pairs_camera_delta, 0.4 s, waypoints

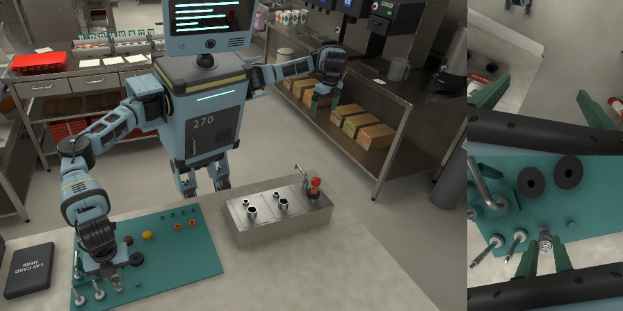R -346 359 891, -2 80 60, 94 -19 28, 24. L 374 -188 1273, -2 80 60, 84 -31 44, 110. Base. Camera 906, 2 -80 -60

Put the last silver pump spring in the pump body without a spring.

R: position x=+124 y=-87 z=+19 rotation rx=+0.1 ry=-0.1 rz=+0.1 grip=-24 | L: position x=+0 y=+0 z=+0 | base forward=+0 left=+0 turn_left=+0.0
